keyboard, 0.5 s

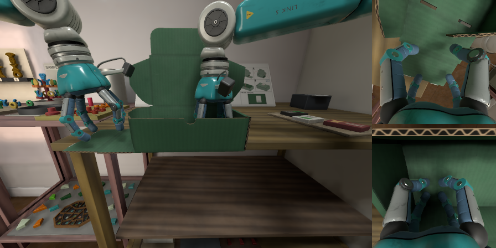R 62 108 292, 0 100 -1, -72 1 69, 25, tips 0 -19 123, 20 0 123, 0 19 123, -20 0 123. L -183 88 267, 20 98 6, 92 -16 -36, 73, tips 0 44 124, 42 0 123, 0 -43 123, -43 0 123. Base. Head 0 17. Camera 124, 0 30 96, 100 0 0

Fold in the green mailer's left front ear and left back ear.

R> z6 index -1 0 -1 middle 0 1 0 L> a10 f3 w52 i11 e1 j5 x1 thumb 0 -1 0
